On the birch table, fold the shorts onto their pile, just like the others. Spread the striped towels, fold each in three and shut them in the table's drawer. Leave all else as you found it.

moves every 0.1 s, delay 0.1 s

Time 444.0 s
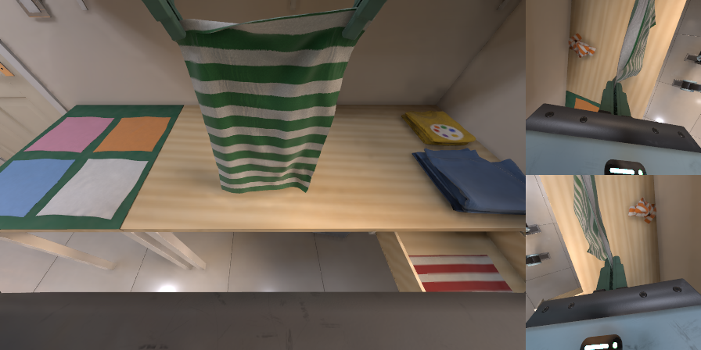C551 R533518332479589541500458591002e606506284 L471517332521589541500542409003e398507285 E500552

B491465500
B491467500
B492468501
B492470501
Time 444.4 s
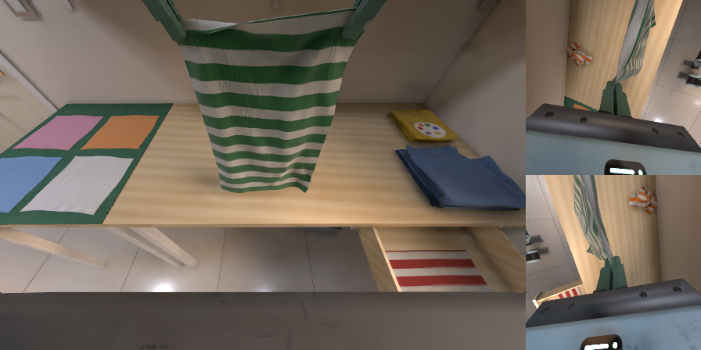C551 R533518332479589541500458591002e608506284 L471517332521589541500542409003e400507284 E500552

B493473500
B494476500
B495479500
B495483500
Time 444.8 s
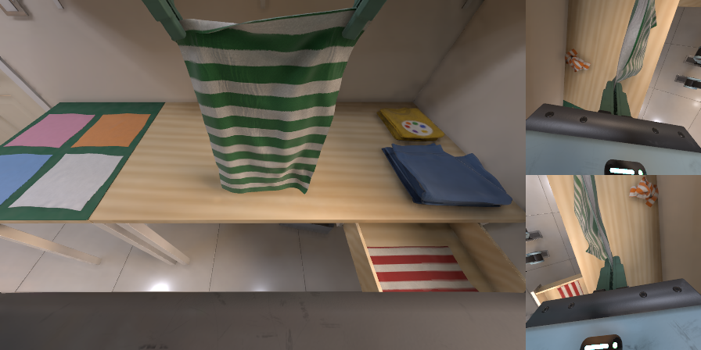C551 R532518332479589541500458591002e606506284 L471517332521589541500542409003e398507284 E500552

B496486500
B498490500
B499494500
L499500501
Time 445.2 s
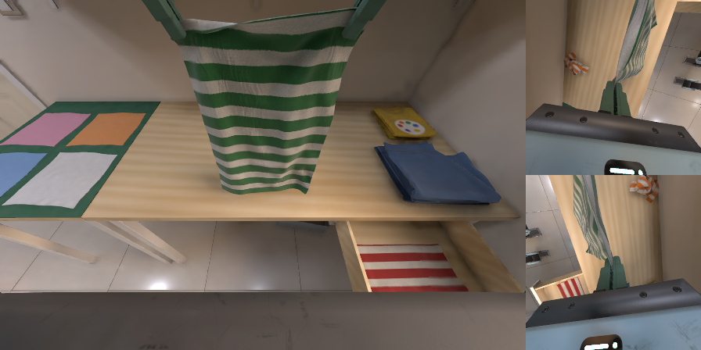C551 R533518332479589541500457591002e606506284 L471517332521589541500542409003e398507285 E500552

hold
hold
hold
hold
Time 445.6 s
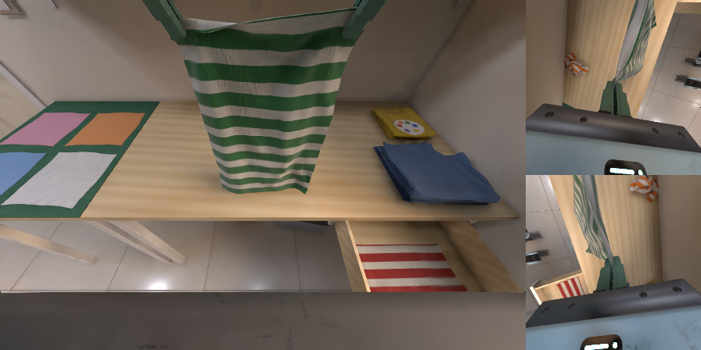C551 R533518332479589541500458591002e607506284 L471516332521589541500542409003e399507284 E500552

hold
hold
hold
hold
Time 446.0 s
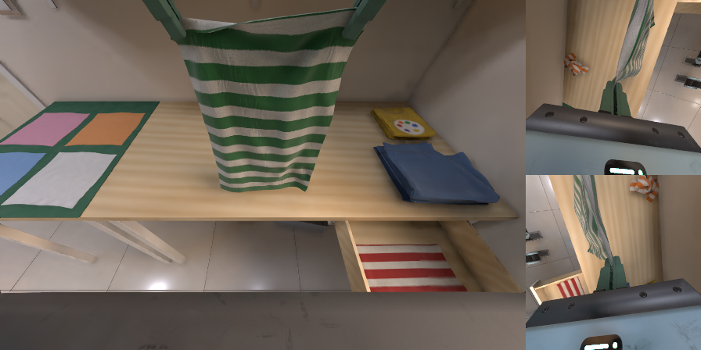C551 R533518332479589541500458591002e607506284 L471516332521589541500542409003e399507284 E500552

R502501491498500500500 L500500491498500500500
R503502481496500500500 L499501481496500500500
R503502472494500500500 L498502473494500501500
R503504467492500500500 L498504468493501501500
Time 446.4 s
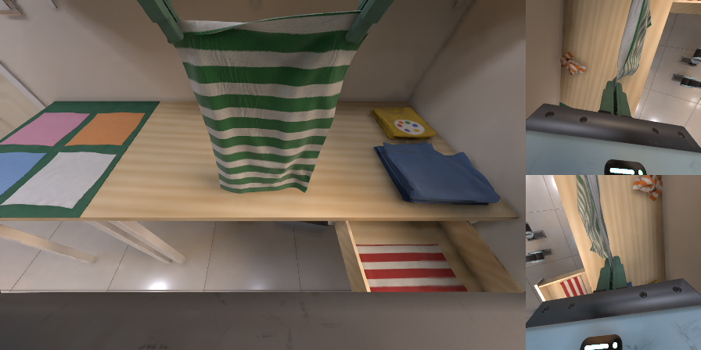C551 R533518326479590538500461592002e608506282 L471517326521590538501538408003e397507283 E500552

R503508468492500500500 L499507468492501500500
R502512470492500500500e508502495 L499511470492500500500
R501519471492500499500e509503495 L499518471492500501500e491503496
R501525472492500499500 L499524472492500501500
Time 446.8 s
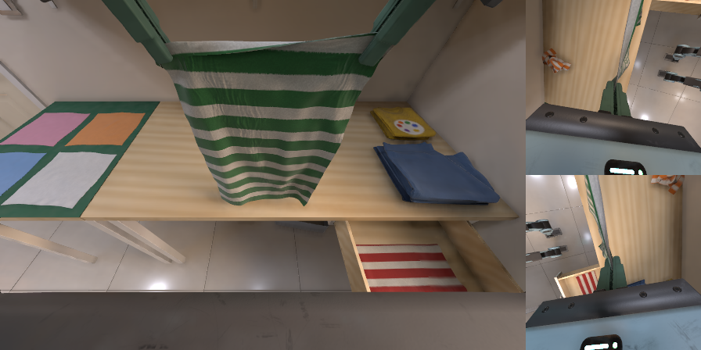C551 R534521314479593529500471596002e611507281 L471520314521593529500529404003e395508282 E500552

R501528477492500500500 L498528477492500500500
R501530483493500500500 L499531483493500500500
R501531490495500500500 L499531490495500500500
R501532494496500500500 L499531493496500500500
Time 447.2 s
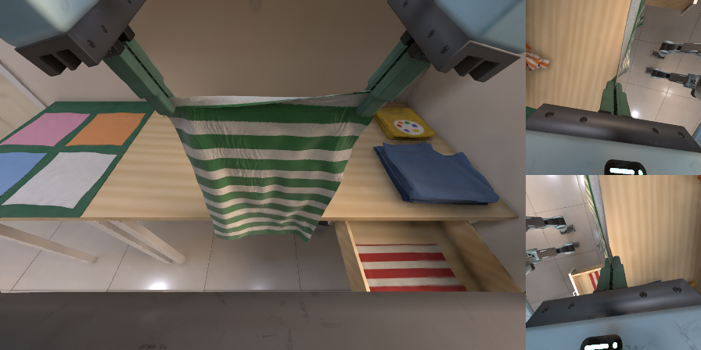C551 R534533304479596518500481598002e615511281 L471532304521596519500519402003e391512282 E500552

R501532496497500500500 L499532495497500501500
R500533496497501500500e507514500 L499534497497500501500e493514500
R501535497497501500500e506515500 L499536497497500500500
R501535498497500500500e506515500 L499535497497500500500
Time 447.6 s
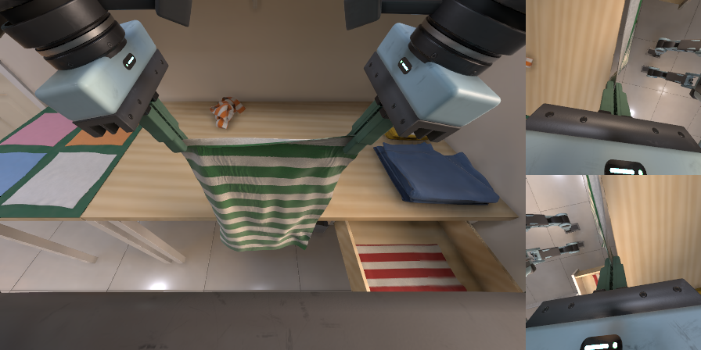C551 R534548301479597514500486599002e617518281 L471546301520597514500514401003e388519282 E500552

R501535499497500500500 L499535498497500500500
R501535499497500500500 L499535499498500500500
R501535500 L499535500498500500500
R500534502499500500500 L499534501
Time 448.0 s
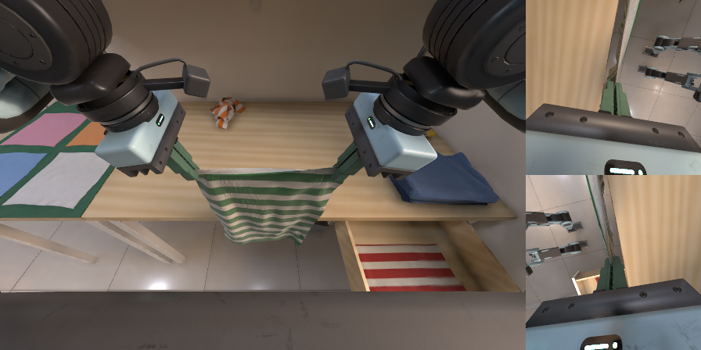C551 R534563300479597510500490600002e620526282 L471562300521597510500510401003e386527283 E500552

R500534505 L499535504
R501535508 L499535508
R501535512 L499535512
R501533515e500515502 L499534514e500516501
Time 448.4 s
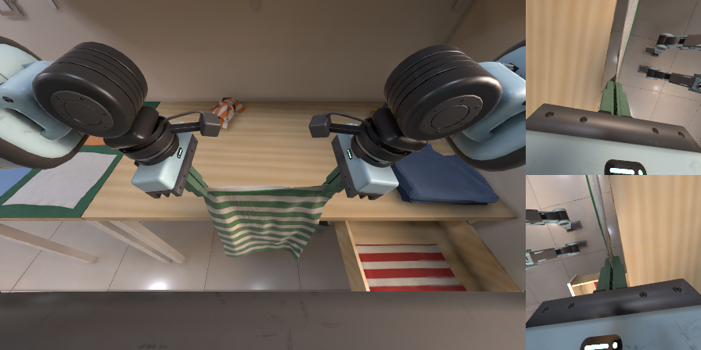C551 R534578302479597509500491600002e620534283 L471577302521597509500509400003e385536283 E500552

R501532517e499513502 L499533517e502513502
R501530518 L499530518
R500527519 L500527519
R500524520 L500525520
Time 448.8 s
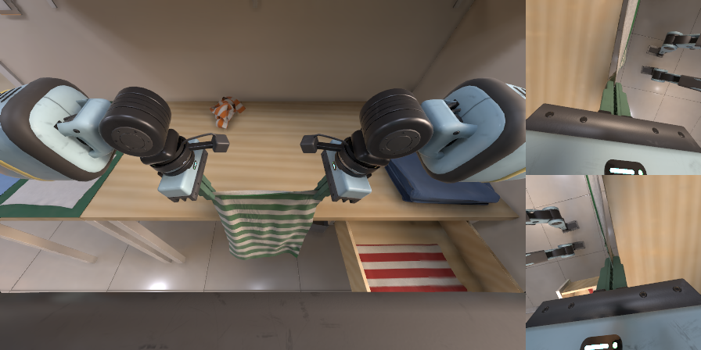C551 R534593309479597508500491600002e619542284 L471591309521597509500509400003e386543284 E500552

R501522522501500500500 L499522521
R501520524 L499521523501500500500
R501519526502500500500 L500519526502500500500
R500518529502500500500 L500519528502500500500
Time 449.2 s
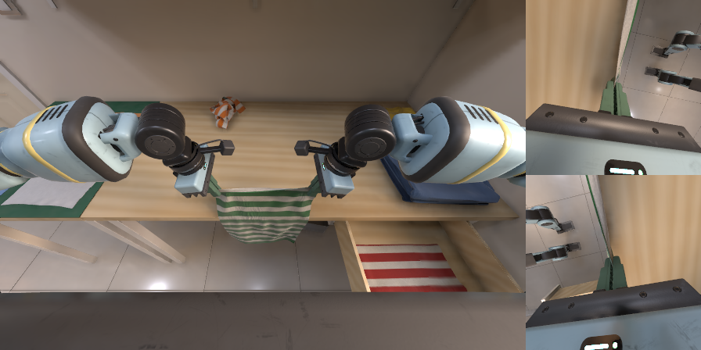C551 R534601317479597509500491600002e618545285 L471600317521597509500509400003e388547285 E500552

R500517532502500500500e490505507 L499518531502500501500
R500516533 L499517533502500501500
R501513535502500500500 L500514536502500500500
R501511536502500500500 L500512536502500500500e514503509
